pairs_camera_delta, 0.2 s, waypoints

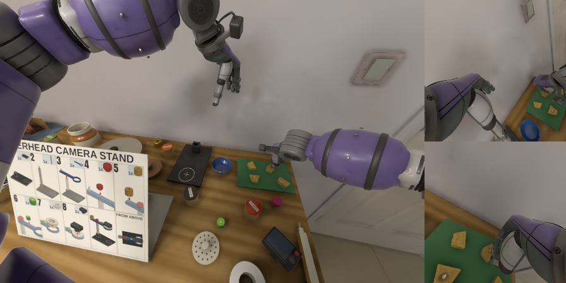R 249 93 585, 0 76 64, 35 -60 72, 0, tips 17 40 106, 19 52 107, 6 43 69, -10 41 61. L 43 -139 420, 0 77 64, -57 53 -63, 96, tips 15 12 123, 21 -106 124, 4 -106 125, -13 -107 122. Base. Head 20 40. Camera 1299, 0 -77 -64

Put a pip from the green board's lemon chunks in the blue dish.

R: position x=-20 y=+4 z=-13 rotation rx=+0.0 ry=-5.8 rz=-4.9 thumb thumb_x=+0 thumb_y=-2 thumb_z=+0 index index_x=-1 index_y=+5 index_z=+0 middle middle_x=+0 middle_y=-1 middle_z=+3 ring ring_x=+0 ring_y=-1 ring_z=+4 | L: position x=+0 y=+0 z=-1 | base forward=+0 left=+0 turn_left=+0.0
